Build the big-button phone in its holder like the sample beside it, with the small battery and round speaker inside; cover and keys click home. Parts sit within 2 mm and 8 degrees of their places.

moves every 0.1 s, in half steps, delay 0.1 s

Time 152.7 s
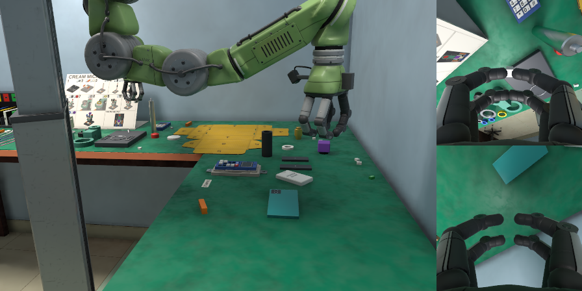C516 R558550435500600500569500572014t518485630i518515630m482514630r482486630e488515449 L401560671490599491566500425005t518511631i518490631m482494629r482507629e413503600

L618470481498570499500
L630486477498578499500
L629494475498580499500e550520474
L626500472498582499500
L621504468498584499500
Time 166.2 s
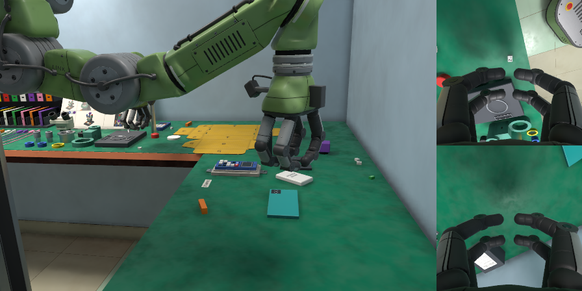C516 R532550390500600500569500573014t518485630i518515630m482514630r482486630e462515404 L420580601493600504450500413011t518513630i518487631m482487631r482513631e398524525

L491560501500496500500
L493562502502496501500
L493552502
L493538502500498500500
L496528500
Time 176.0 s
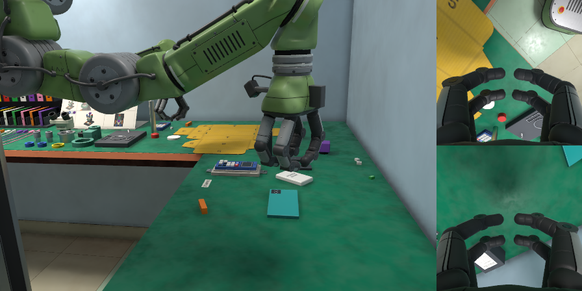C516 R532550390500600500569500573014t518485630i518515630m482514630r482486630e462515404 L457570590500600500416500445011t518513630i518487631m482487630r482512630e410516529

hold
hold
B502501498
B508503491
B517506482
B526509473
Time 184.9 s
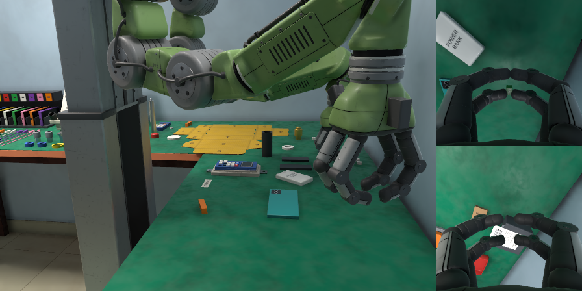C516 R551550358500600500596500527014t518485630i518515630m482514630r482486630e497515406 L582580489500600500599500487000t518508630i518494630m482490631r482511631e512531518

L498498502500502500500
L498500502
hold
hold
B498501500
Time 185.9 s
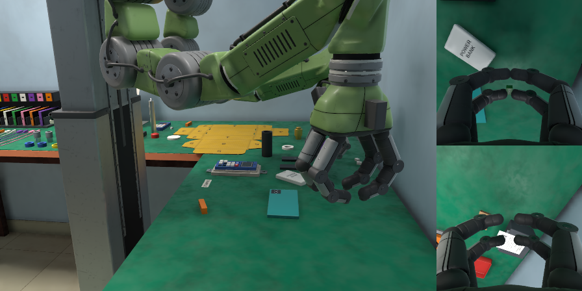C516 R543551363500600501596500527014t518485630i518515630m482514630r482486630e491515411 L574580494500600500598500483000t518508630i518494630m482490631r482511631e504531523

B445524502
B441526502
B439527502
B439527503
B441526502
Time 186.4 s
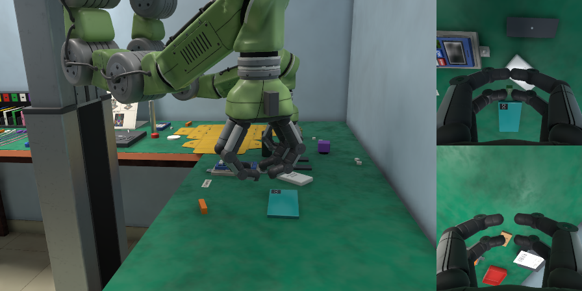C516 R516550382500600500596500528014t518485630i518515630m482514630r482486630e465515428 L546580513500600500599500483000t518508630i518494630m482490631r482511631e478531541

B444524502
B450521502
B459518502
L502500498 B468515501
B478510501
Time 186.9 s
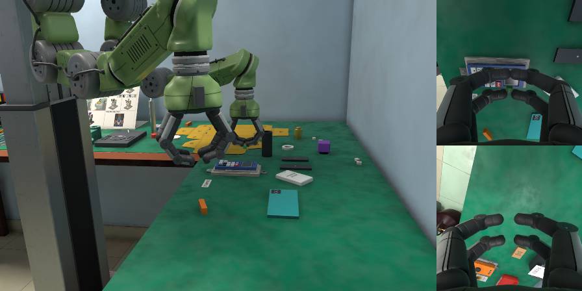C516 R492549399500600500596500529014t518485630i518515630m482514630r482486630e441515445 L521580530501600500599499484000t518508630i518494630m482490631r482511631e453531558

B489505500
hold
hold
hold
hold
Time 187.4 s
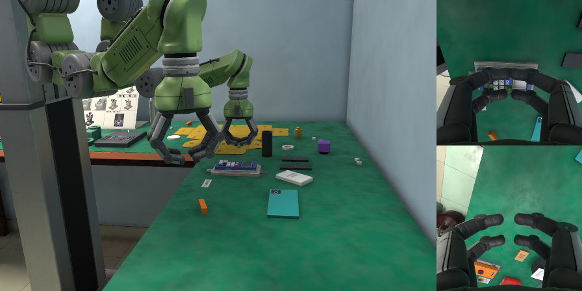C516 R490550401500600500596500529014t518485630i518515630m482514630r482486630e435515449 L518580532500600500599500484000t518508630i518494630m482490631r482511631e447531561

hold
hold
hold
hold
hold
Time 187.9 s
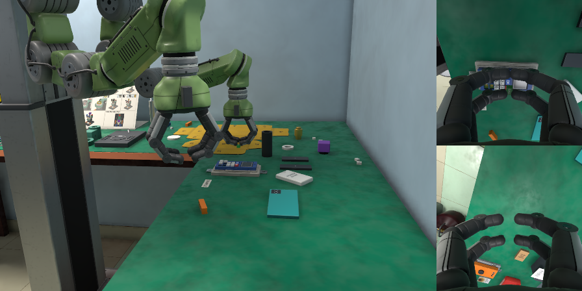C516 R489550402500600500596500529014t518485630i518515630m482514630r482486630e435515449 L518580533501600500599499484000t518508630i518494630m482490631r482511631e447531561

hold
hold
hold
L496522503
L494546503
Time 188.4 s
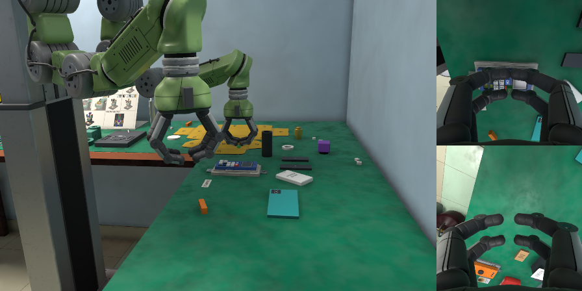C516 R489550401500600500596500529014t518485630i518515630m482514630r482486630e435515449 L518580533501600500599499484000t518508630i518494630m482490631r482511631e447531561

L494548501
L496536501
L498520502
L498506502
hold
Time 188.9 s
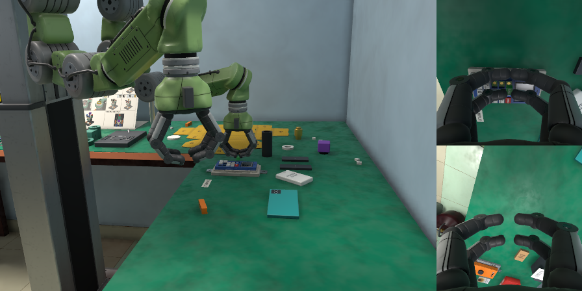C516 R489550401500600500596500529014t518485630i518515630m482514630r482486630e435515449 L517590533500600500599500484000t518508630i518494630m482490631r482511631e446534562

hold
hold
L498504502500500502500
L497508505501502504500
L497508505
L498506502500500500500
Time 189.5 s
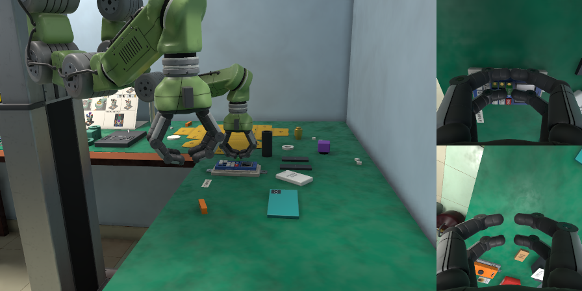C516 R489550401500600500596500529014t518485630i518515630m482514630r482486630e435515449 L517591533499600500599501484000t518508630i518494630m482490631r482511631e446534562

L498508500
L498508500
L498506502
hold
hold
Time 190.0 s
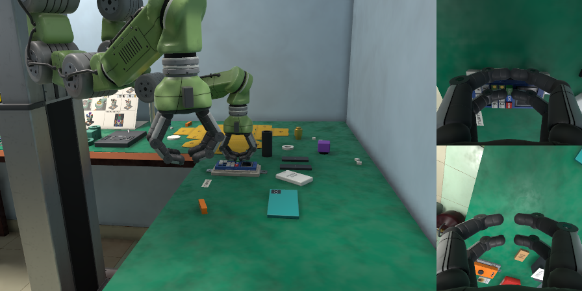C516 R489550401500600500596500529014t518485630i518515630m482514630r482486630e435515449 L517593533499600500599501484000t518508630i518494630m482490631r482511631e446535562

hold
hold
hold
Li500501499m500504498r500496498
Lt500502500i500498500m500501499r500498499
Lt500504500i500494500m500498499r500501499
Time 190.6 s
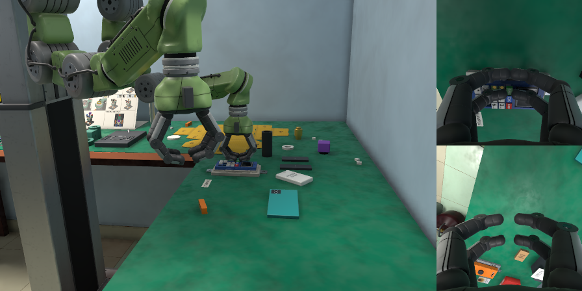C516 R489550401500600500596500529014t518485630i518515630m482514630r482486630e435515449 L517593533499600500599501484000t518508630i518494630m482490631r482511631e446535562

Lt500505501i500493501m500497500r500502500
Lm500497500r500502500
hold
L498494500
L498486500
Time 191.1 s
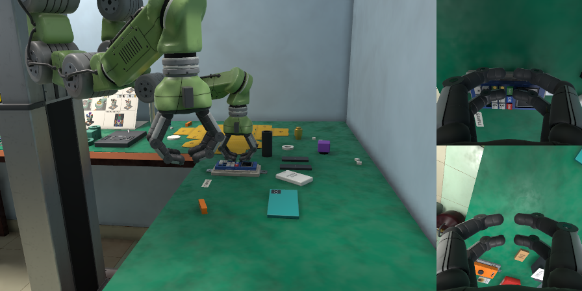C516 R489550401500600500596500529014t518485630i518515630m482514630r482486630e435515449 L517593533499600500599501484010t518513631i518487631m482487631r482513631e446535562

L500470500
L500452502
L498444502
L498450502
L498466500
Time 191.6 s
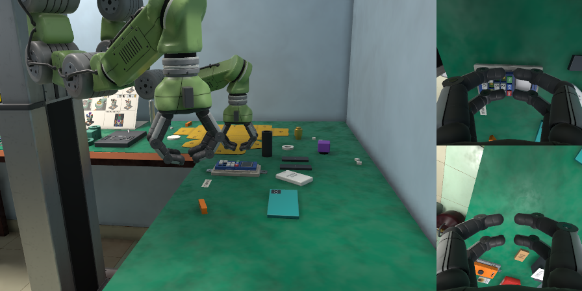C516 R489550401500600500596500529014t518485630i518515630m482514630r482486630e435515449 L517583533499600500599501484010t518513631i518487631m482487631r482513631e447532562

L498484502
hold
L500500502
hold
B502500499
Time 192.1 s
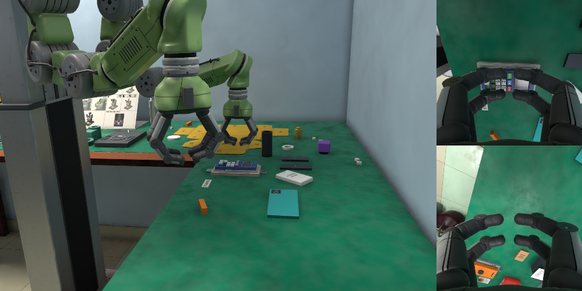C516 R489550401500600500596500529014t518485630i518515630m482514630r482486630e435515449 L517580533499600500599501484010t518513631i518487631m482487631r482513631e447530561

B509499496
B520497491
B531496486
B540494482
B547493479
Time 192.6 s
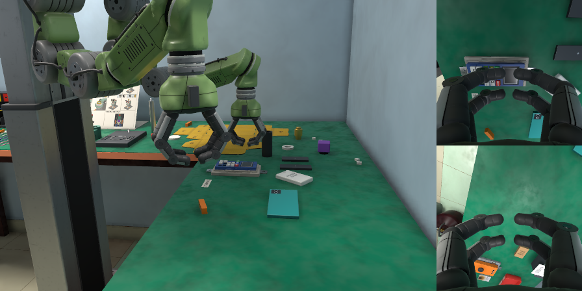C516 R494549396500600500597500526014t518485630i518515630m482514630r482486630e441515446 L526579527499600500598501481010t518513631i518487631m482487631r482513631e455530558

B551492476
B553492475
B554492475
B552492476
B548493477
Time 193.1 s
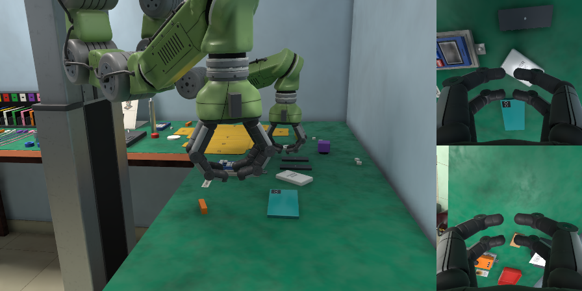C516 R509550378500600500598500517014t518485630i518515630m482514630r482486630e459515433 L552580506499600501596501472010t518513631i518487631m482487631r482513631e483530544

B542494480
B535495484
B525497489
B514498493
hold
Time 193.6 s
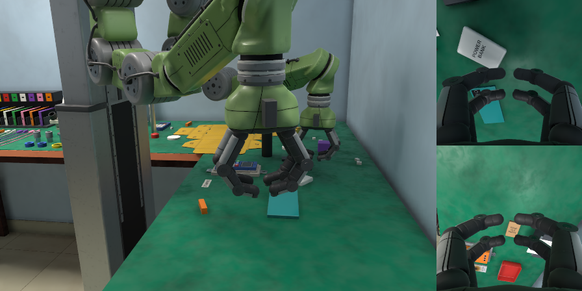C516 R519551366500600501599500511014t518485630i518515630m482514630r482486630e473515423 L569580490499600501594502466010t518513631i518487631m482487631r482513631e504530532

hold
hold
hold
hold
hold
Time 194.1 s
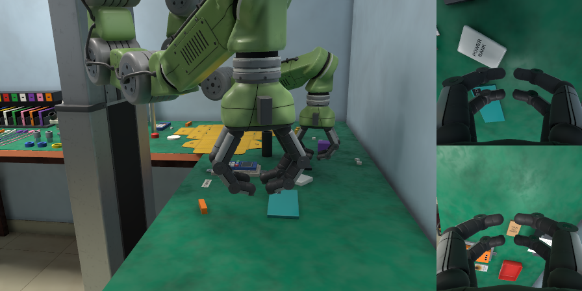C516 R517550366500600500599500511014t518485630i518515630m482514630r482486630e473515422 L569580490499600500594501466010t518513631i518487631m482487631r482513631e505530531

hold
hold
hold
L516500522498478501500
L538504542498454501500
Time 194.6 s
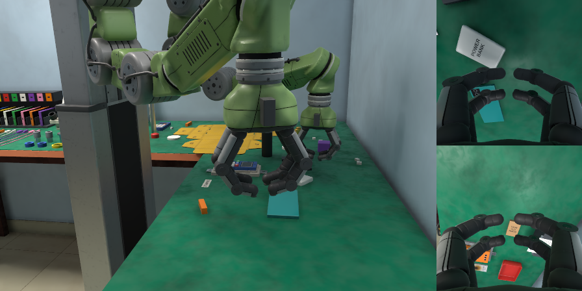C516 R518550366500600500599500511014t518485630i518515630m482514630r482486630e473515422 L569580490499600500595501467010t518513631i518487631m482487631r482513631e505530531

L558506560497434499500
L566508572497422499500
L571508579496414499500
L571508581497412497500
L571506579499412496500
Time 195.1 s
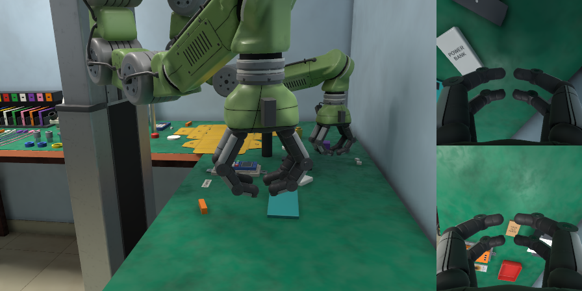C516 R518550366500600500599500511014t518485630i518515630m482514630r482486630e473515422 L586582507499600497594502533010t518513631i518487631m482487631r482513631e512528534

L571506579499412496500
L572506576498412494500
L570508577498414494500
L570508577501414496500
L570508577501414496500
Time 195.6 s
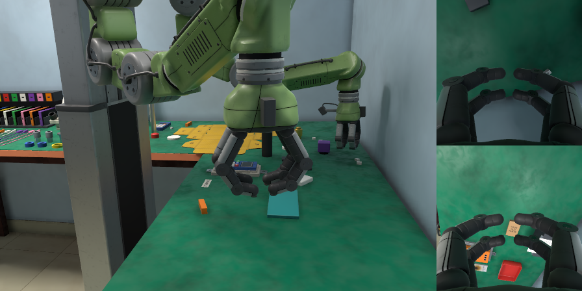C516 R518550366500600500599500511014t518485630i518515630m482514630r482486630e473515422 L605584528505600496542501591010t518513631i518487631m482487631r482513631e524525539

L563506569501422496500
L553504558502434495500
L540502541502452495500
L527500527501468496500
L511498513501482497500
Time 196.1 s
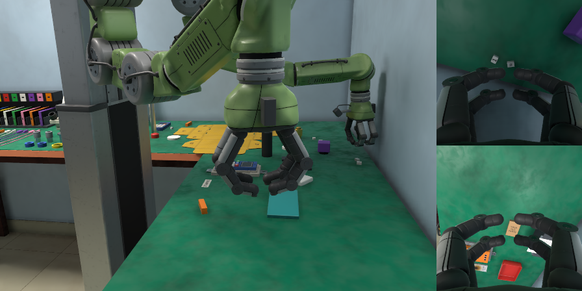C516 R518550366500600500599500511014t518485630i518515630m482514630r482486630e473515422 L619586543508600501484500599010t518513631i518487631m482487631r482513631e536519543

hold
L498498501
hold
L500502500499500498500t500502500i500498500m500498500r500502500
L500522500501496496500t500503500i500497500m500497500r500503500
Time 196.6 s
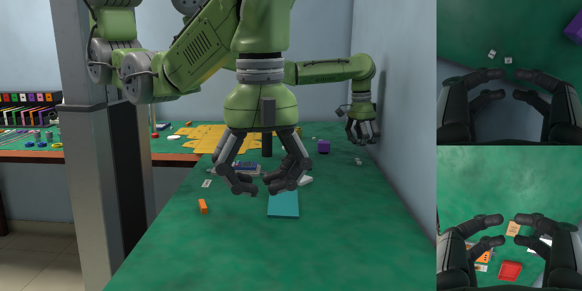C516 R518550366500600500599500511014t518485630i518515630m482514630r482486630e473515422 L620586544509600502479500598010t518513631i518487631m482487631r482513631e538518544

L500542500501492491500
L500546500503490490500
L500538500501492491500
L500530500
L498524501501498497500
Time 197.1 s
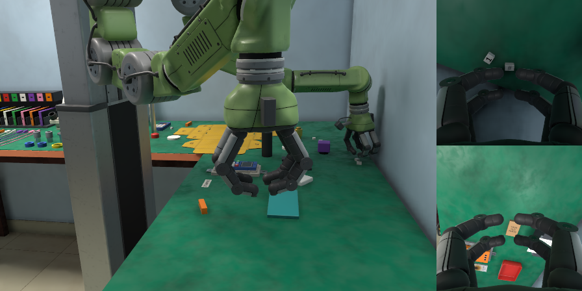C516 R518550366500600500599500511014t518485630i518515630m482514630r482486630e473515422 L621596544515599504472501596016t518516631i518484631m482484631r482516631e536522543

L498512501
hold
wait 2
Lt500494500i500505500m500505500r500495500
hold
Lt500494500i500505500m500505500r500495500
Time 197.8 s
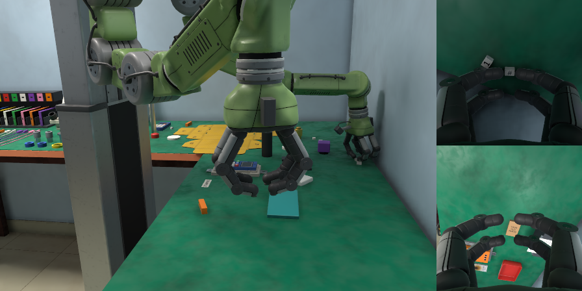C516 R518550366500600500599500511014t518485630i518515630m482514630r482486630e473515422 L621599544515599505472500596014t518515631i518485631m482485631r482515631e535524543

Lt500501500i500501500m500505500r500495500
Li500500499m500505500r500495500
Lt500501499m500505500r500495500
Lt500499499i500502499m500501499r500499499
Lt500497498i500505498m500503497r500497497
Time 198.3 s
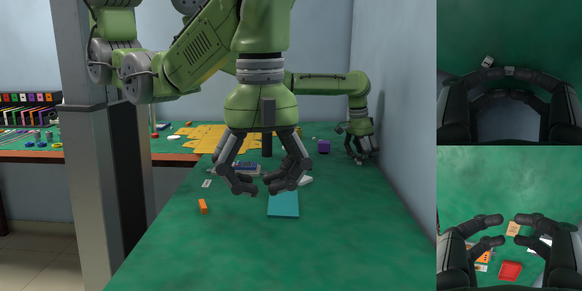C516 R518550366500600500599500511014t518485630i518515630m482514630r482486630e473515422 L621598544515599504472500596010t518513631i518487631m482493631r482508631e535523543

Lt500496498i500507498m500504497r500496497
Li500507497
L498496501
L499488503
L491476493499502498500
L473464473499506498500
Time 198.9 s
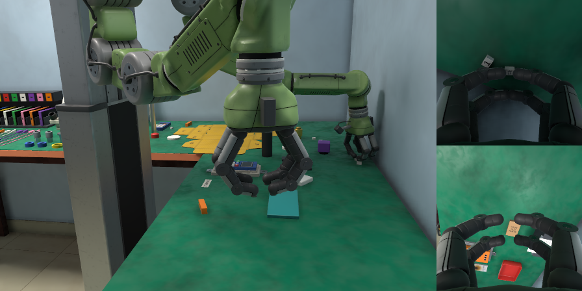C516 R518550366500600500599500511014t518485630i518515630m482514630r482486630e473515422 L621598544515599504472500596009t518512631i518488631m482494629r482506630e535523543

L451458452500514500500
L429458432500522500500e438520480
L412462421501526502500e425526480
Re502502499 L403468420499528503500e420520484
L399472426499528503500
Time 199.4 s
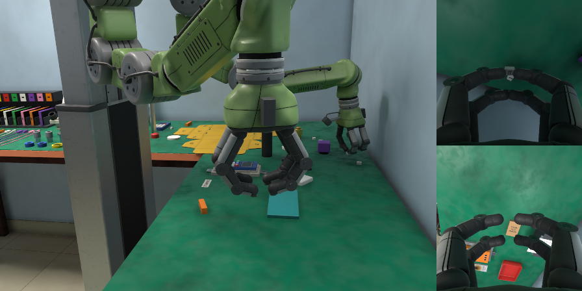C516 R518550366500600500599500511014t518485630i518515630m482514630r482486630e473515422 L607588530517599502486500599009t518512631i518488631m482494629r482506630e520528539

L395476431499528503500
L398478441501528502500
L407480453500524500500
L421486464499520503500
L442492474499514503500
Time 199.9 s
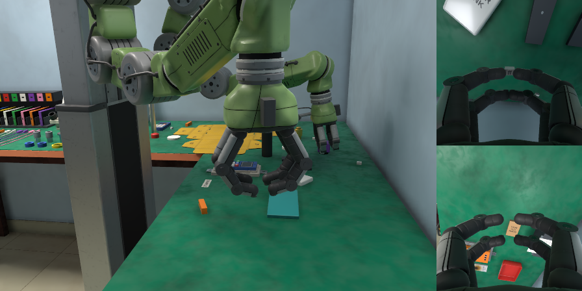C516 R518550366500600500599500511014t518485630i518515630m482514630r482486630e473515422 L582581513517599499510500600009t518512631i518488631m482494629r482506630e499530539

L463494486499508503500
L483498493
hold
hold
hold
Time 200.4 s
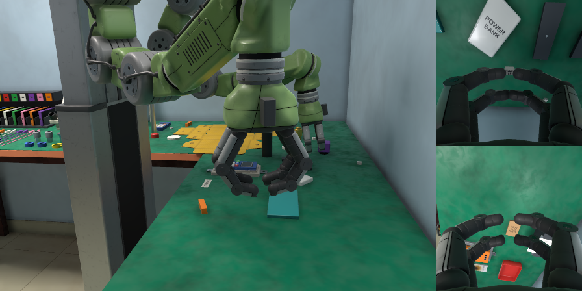C516 R518550366500600500599500511014t518485630i518515630m482514630r482486630e473515422 L573580509516599497516500599009t518512631i518488631m482494629r482506630e493530540

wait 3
L499500504
hold
hold
L498498501
hold
B494499500
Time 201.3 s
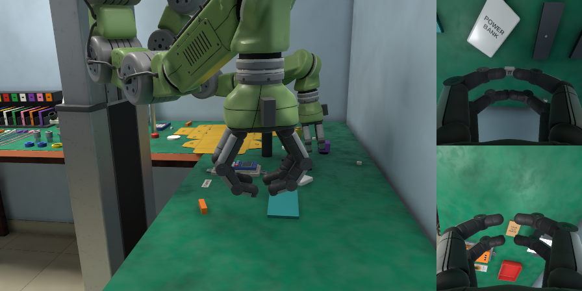C516 R518550366500600500599500511014t518485630i518515630m482514630r482486630e473515422 L573580509515599497516500599009t518512631i518488631m482494629r482506630e493530540

B483497500
B469494501
B458492501
B448490501
B441489501
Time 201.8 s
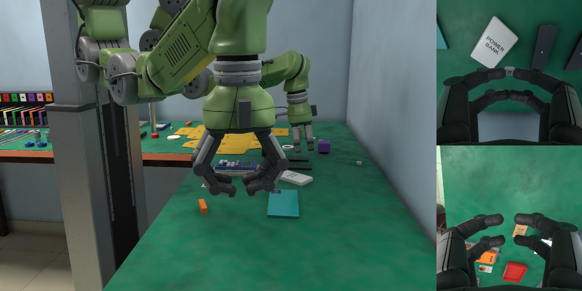C516 R508550368499600500599500511014t518485630i518515630m482514630r482486630e462515424 L563580511515599497516501599009t518512631i518488631m482494629r482506630e481530543

B437488501
B435488501
L503502501500502500500 B436489501
B441489501
B447490501
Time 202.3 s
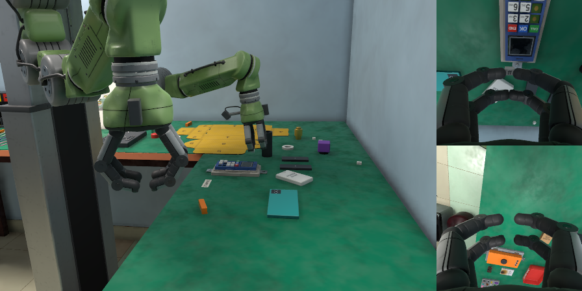C516 R474550373500600500599500512014t518485630i518515630m482514630r482486630e429515429 L528580517516599497516500599009t518512631i518488631m482494629r482506630e448530548

B455492500
B465494500
B478496500
B490498501
hold
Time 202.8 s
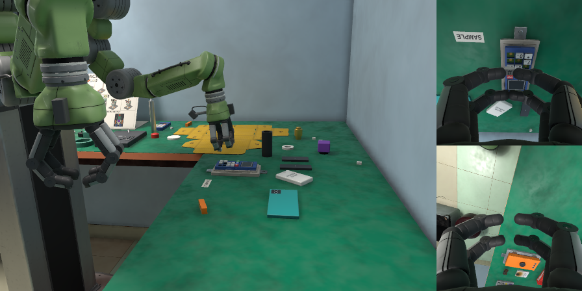C516 R452550377501600500599499512014t518485630i518515630m482514630r482486630e408515433 L506579521516599497517500599009t518512631i518488631m482494629r482506630e426530551

hold
hold
hold
hold
hold
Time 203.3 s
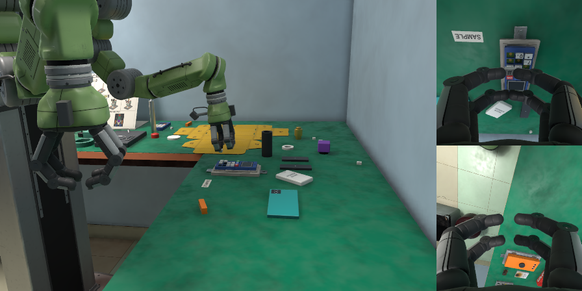C516 R453550377500600500599500512014t518485630i518515630m482514630r482486630e408515433 L507580521515599497516500599009t518512631i518488631m482494629r482506630e426530551

hold
hold
R503500501
hold
L497508503
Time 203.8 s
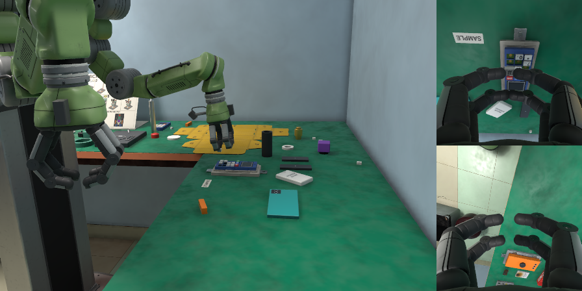C516 R453550377500600500599500512014t518485630i518515630m482514630r482486630e408515433 L507580521516599497516500599009t518512631i518488631m482494629r482506630e426530551

L497530503
L499544503
L499542503
L499528503
hold
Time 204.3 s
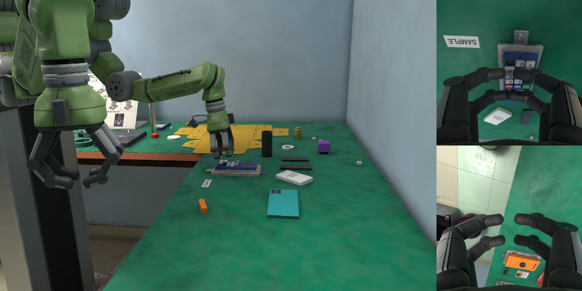C516 R453550377500600500599500512014t518485630i518515630m482514630r482486630e408515433 L506588521515599497516500599009t518512631i518488631m482494629r482506630e425532552

hold
hold
hold
L498506501502498499500
L498510501504498499500
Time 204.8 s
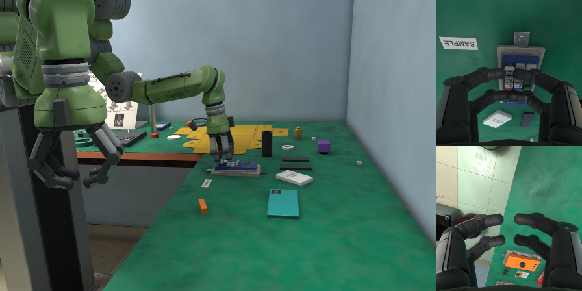C516 R453550377500600500599500512014t518485630i518515630m482514630r482486630e408515433 L506589521516599497516500599009t518512631i518488631m482494629r482506630e425533552

L498510501
L501508502
L499508503
L499508503
L498504501
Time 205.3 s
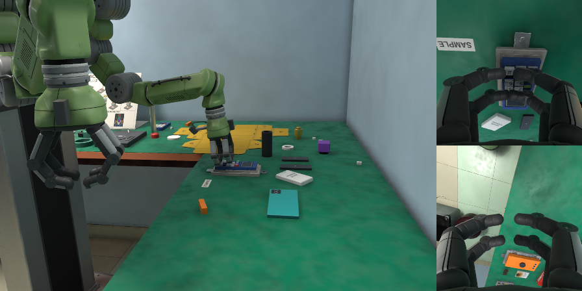C516 R453550377500600500599500512014t518485630i518515630m482514630r482486630e408515433 L506592521516599499516499599009t518512631i518488631m482494629r482506630e425533552

hold
hold
hold
hold
hold
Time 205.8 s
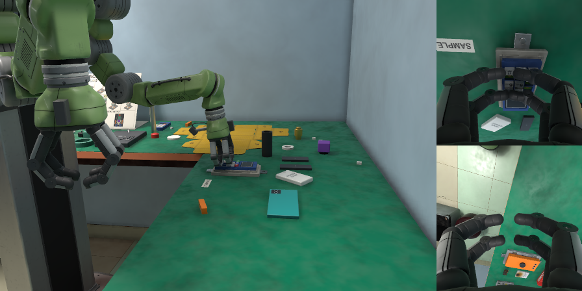C516 R453550377500600500599500512014t518485630i518515630m482514630r482486630e408515433 L506592521516599499516499599009t518512631i518487631m482494629r482506630e425533552

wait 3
Lt500498499i500504498m500502499r500498499
Lt500499500i500501500m500501500r500499500
Lt500501500i500499500m500499500r500501500
Lt500502500i500498500m500498500r500502500
Lt500503500i500497500m500497500r500503500
Lt500504500i500496500m500497500r500503500
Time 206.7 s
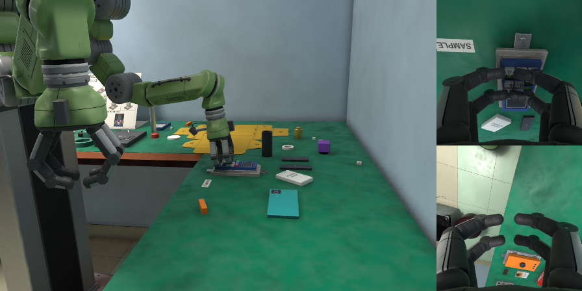C516 R453550377500600500599500512014t518485630i518515630m482514630r482486630e408515433 L506592521516599499516499599011t518513630i518486631m482492630r482508630e425533552

Lt500504500i500498500
Li500501500
Li500501500
Lt500501501
L499496503
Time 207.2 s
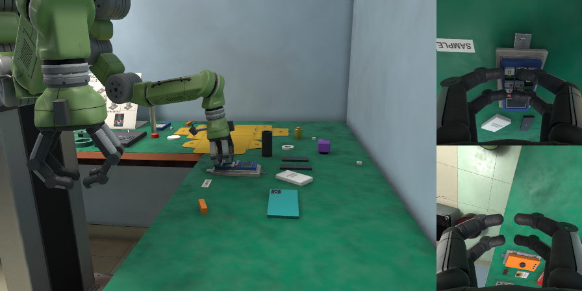C516 R453550377500600500599500512014t518485630i518515630m482514630r482486630e408515433 L506592521516599499516499599016t518517630i518485631m482490630r482511630e425533552

L499490503
L496476501t500499500m500498500r500502500
L494456500t500497500m500496500r500504500
L492446501
L491452503m500497501
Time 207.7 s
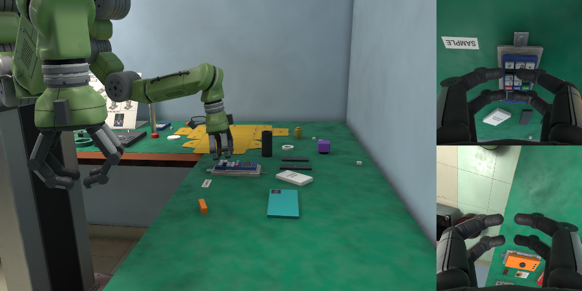C516 R453550377500600500599500512014t518485630i518515630m482514630r482486630e408515433 L506586521516599499516499599015t518516631i518485631m482487630r482513630e425532552

L492466503
hold
hold
hold
hold
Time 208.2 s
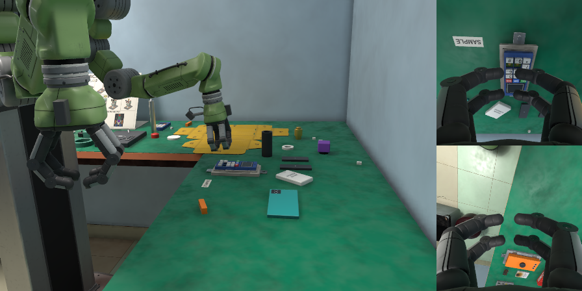C516 R453550377500600500599500512014t518485630i518515630m482514630r482486630e408515433 L505580521516599499516499599014t518515631i518485631m482485631r482514630e424530552

B502500500
L499498503 B508501500
B517503499
R503500501 B527505499
B537506498
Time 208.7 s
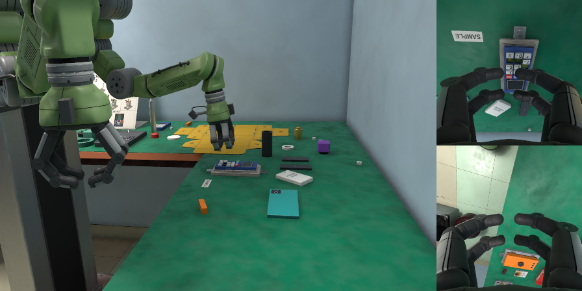C516 R456550376501600500599499512014t518485630i518515630m482514630r482486630e411515432 L508579521517599499516499599014t518515631i518485631m482485631r482514630e428530551

B545507498
B550509498
B553509498
B556509498
B557509498
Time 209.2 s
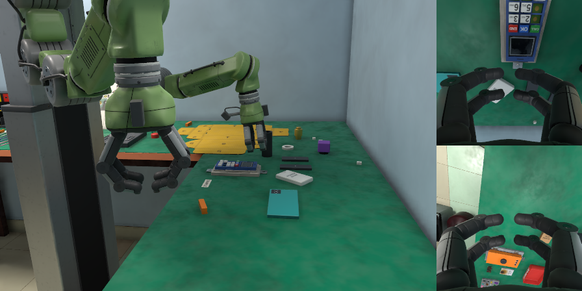C516 R481550371500600500599500511014t518485630i518515630m482514630r482486630e434515428 L535580515516599499516499599014t518515631i518485631m482485631r482514630e451530547

B556510497
B553509497
B549508498
B543507499
B535506499
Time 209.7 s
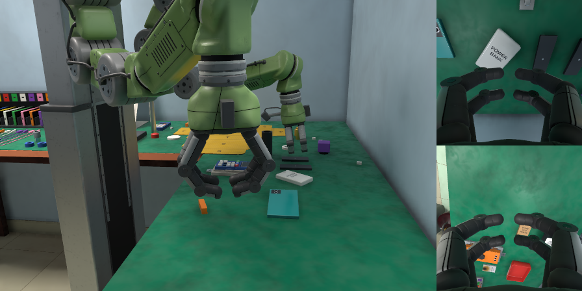C516 R508550365500600500599500510014t518485630i518515630m482514630r482486630e461515423 L563580509516599499517499598014t518515631i518485631m482485631r482514630e480530541

B526504499
B516503499
B507501499
hold
hold
